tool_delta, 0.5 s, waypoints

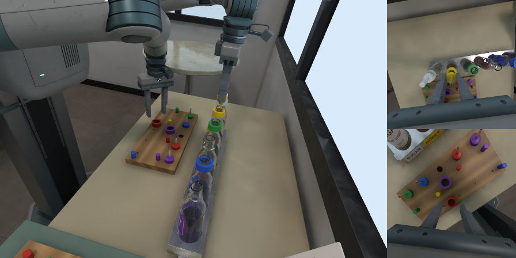R -110 474 754, 0 100 0, -86 0 -52, 55. L 122 301 612, 0 100 0, -24 0 -97, 31. Base. Camera 559, 6 59 81, 100 -9 0

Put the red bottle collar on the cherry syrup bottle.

R501501503500500500500 L500501500500500500469 B500500500
